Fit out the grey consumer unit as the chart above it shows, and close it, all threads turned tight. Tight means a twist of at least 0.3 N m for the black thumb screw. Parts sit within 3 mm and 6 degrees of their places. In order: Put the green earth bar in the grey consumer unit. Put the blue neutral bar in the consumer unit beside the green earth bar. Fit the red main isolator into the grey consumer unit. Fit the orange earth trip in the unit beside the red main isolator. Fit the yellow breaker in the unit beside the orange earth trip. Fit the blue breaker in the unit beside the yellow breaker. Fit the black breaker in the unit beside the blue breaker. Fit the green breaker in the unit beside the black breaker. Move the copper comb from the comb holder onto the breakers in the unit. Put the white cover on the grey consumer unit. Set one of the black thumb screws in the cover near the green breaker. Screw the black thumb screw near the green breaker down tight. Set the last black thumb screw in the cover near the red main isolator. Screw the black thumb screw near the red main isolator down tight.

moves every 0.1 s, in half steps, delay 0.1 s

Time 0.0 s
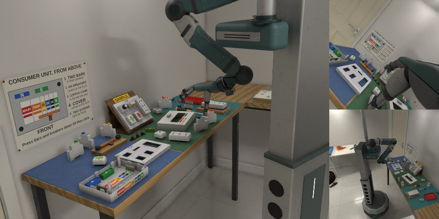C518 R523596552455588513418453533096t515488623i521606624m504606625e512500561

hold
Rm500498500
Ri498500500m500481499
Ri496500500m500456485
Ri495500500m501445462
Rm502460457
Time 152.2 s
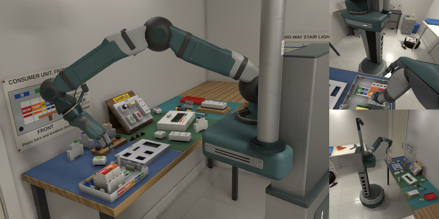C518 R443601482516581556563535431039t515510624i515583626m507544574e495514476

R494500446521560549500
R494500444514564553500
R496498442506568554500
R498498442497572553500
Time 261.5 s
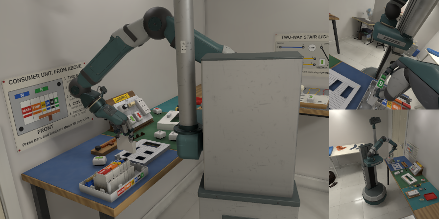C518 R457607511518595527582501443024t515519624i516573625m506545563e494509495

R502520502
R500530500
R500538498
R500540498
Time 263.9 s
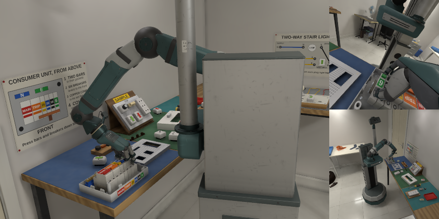C518 R456631508518595527583500445025t517518624i517572625m506545563e485523495

hold
R501534504
R503518506500502500500
R503502506
R503494506
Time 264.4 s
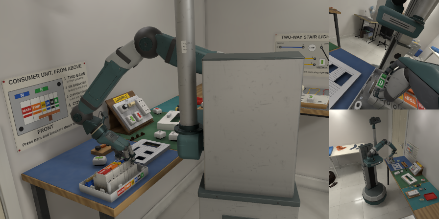C518 R456630508518595527583500445025t516519623i516572625m506545563e486523495

R503492504
R502492502
hold
hold
Rt502514498i502486497
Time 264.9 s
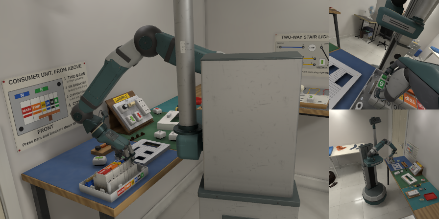C518 R456630509518595527583500444024t514519624i515573625m506545563e486522496

Rt501500500i501500500
Rt500498500i500502500
Rt500496500i500504500
R500498500t501492500i500508500m500499503
Rm500499506
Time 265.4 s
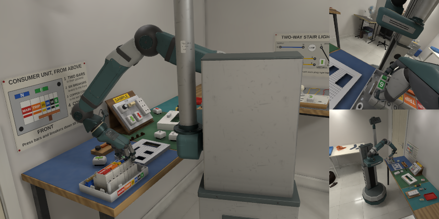C518 R456629509518595527583500444029t513516624i515576625m506545563e486521496

Rt501497500i500504500m500500506
Rm500500506
R500492500m500500505
R500478500m500499504
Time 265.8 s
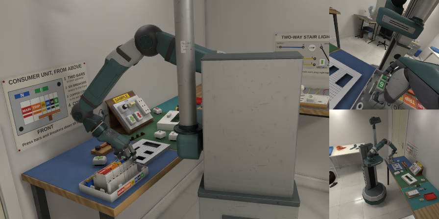C518 R456629509518595527583500444037t514511624i515582625m506544570e486521496

R502460500
R502446500m500500501
R500444500
R500452500
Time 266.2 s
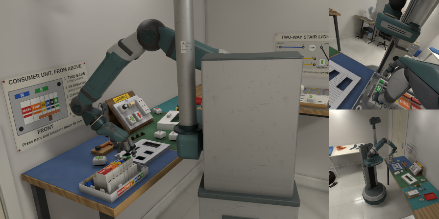C518 R456619509518595527583501444037t515511624i515582625m506543574e490515495

R502470500
R500488500
R500498500
hold
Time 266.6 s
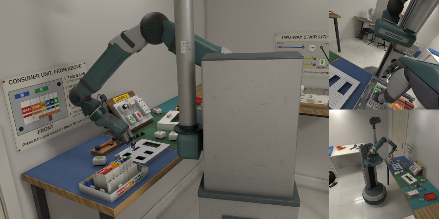C518 R456614509518595527583501444037t515511624i515582625m506543574e491512495

hold
Ri500501501
Rt500495501i500507501
Rt500487501i500515500
Rt501481499i501519498
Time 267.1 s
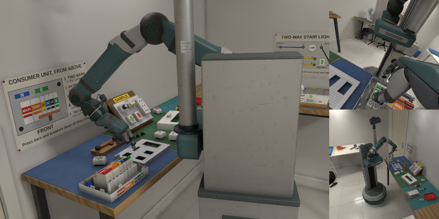C518 R456614509518595527583500444042t514508625i515587626m506543574e491512495

Rt501483498i501516497
hold
Ri500503499
hold
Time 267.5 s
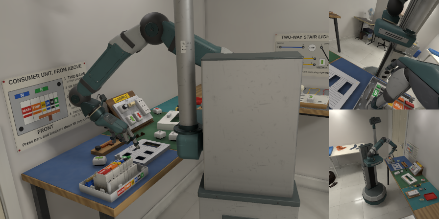C518 R456614509518595527583500444071t515488623i515605623m506543574e491512495

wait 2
R500486500t500515501i500483500
R500470500t500517499i500481497
R500454500t500515496i500484492
R500446500502502502500t500511489i501487484
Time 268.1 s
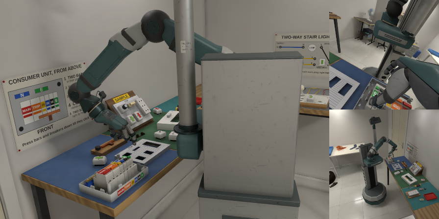C518 R456610509518595527583500444047t516503623i515587622m506544574e492511495

R498454500511510508500t500511485i501489488
R494470501519520518500t501512487i501490492
R490486503528530526500t501513493i501491498
R486496504531540534500i501494499
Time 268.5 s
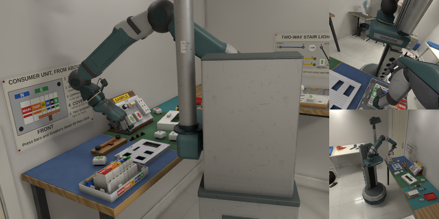C518 R454601510510592538573519434023t517520607i517572608m506544574e500502493

R483500507534552540500t500503499i500495500
R481502507533560546500i500498500
R477502509530570554500t500499500
R475500512523576559500t500503500
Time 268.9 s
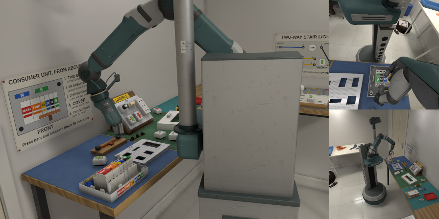C518 R450601511502584554535550421017t517523606i517567608m506543574e506495492

R476500514515580563500t500501500
R476500516507582564500t501503499i501495499m500500499
R474498514499578565500t501502500i500499500m500500501
R475498512491574566500t501505499i501496499m500500499
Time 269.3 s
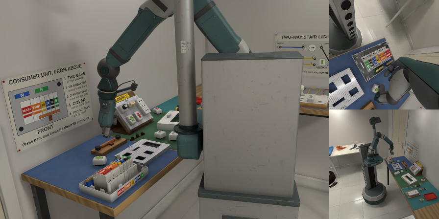C518 R444601515500580561452553430013t517526606i518565607m506543574e520485491

R477498511487568563500t500501500i500502500m500500501
R481498511482558557500
R485500510481548551500
R487500510482538543500
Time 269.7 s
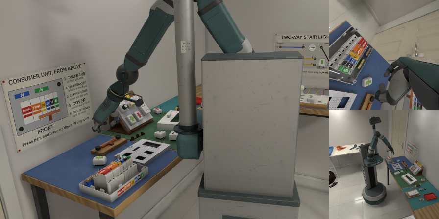C518 R439601517490585552411515457013t517527606i518567607m506543574e524483491

R491500507486526532500
R495500505493514519500
R498500502497506510500
R500500500
